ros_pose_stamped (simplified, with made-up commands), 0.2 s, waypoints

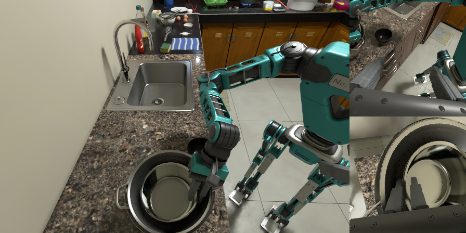R 605 -171 105, 51 6 -86, 61 -73 31, 16. L 367 36 280, -20 -75 -63, -96 29 -4, 94. Camera 773 -52 639, -46 -53 -71, -74 68 -3
right_pose: {position: {x: 0.6045, y: -0.1711, z: 0.1046}, orientation: {x: 0.895, y: 0.359, z: 0.255, w: 0.069}}
right_gripper: {position: 0.0157}
left_pose: {position: {x: 0.3669, y: 0.0359, z: 0.2800}, orientation: {x: 0.530, y: -0.729, z: 0.273, w: 0.336}}
left_gripper: {position: 0.0940}

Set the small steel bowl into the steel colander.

right_pose: {position: {x: 0.5972, y: -0.1643, z: 0.1446}, orientation: {x: 0.895, y: 0.359, z: 0.256, w: 0.071}}
right_gripper: {position: 0.0159}
left_pose: {position: {x: 0.3668, y: 0.0360, z: 0.2801}, orientation: {x: 0.530, y: -0.729, z: 0.273, w: 0.336}}
